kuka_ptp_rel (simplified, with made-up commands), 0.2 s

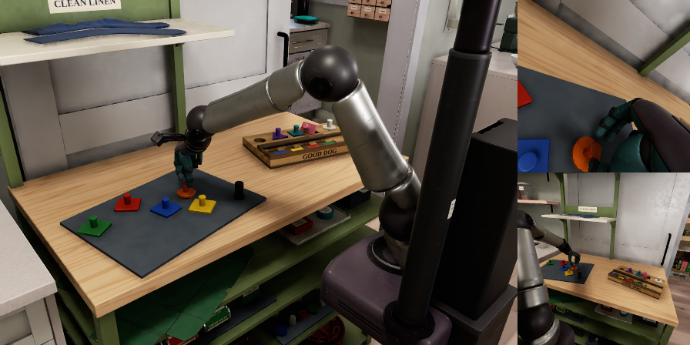R joints -51 33 -33 91 -15 32 54, 602 201 63, 3 -1 -100, 96 -27 3, 29, tips 14 25 125, 24 69 125, 6 69 125, -10 40 66, -22 39 59. Torso joints 600. Base. Camera -322 758 625, 67 -59 -45, -66 -75 2

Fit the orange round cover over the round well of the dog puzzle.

PTP_REL {A1 0.09, A2 0.92, A3 0.01, A4 0.34, A5 0.07, A6 -1.12, A7 0.46}
GRIP(28.5)
